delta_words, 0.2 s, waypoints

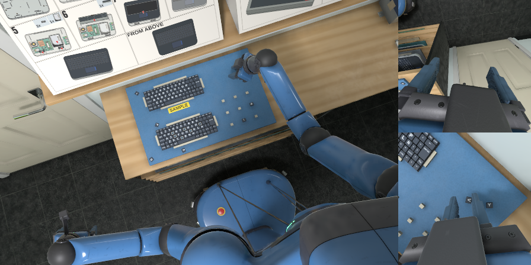R 115 1277 469, -41 90 14, 33 0 94, 28. L -431 1174 -134, -16 97 16, -99 -16 -3, 94. Base. Camera 1342, -2 98 17, 100 2 0

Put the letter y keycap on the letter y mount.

R right 22 down 12 away 33 cw 5 L right 0 B500500500
